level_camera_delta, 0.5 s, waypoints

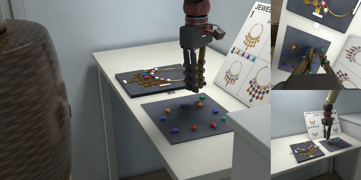R 158 399 959, 0 100 1, 76 0 65, 22. Camera 1246, -2 39 92, 100 6 0

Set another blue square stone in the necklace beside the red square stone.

R547516421500485499500
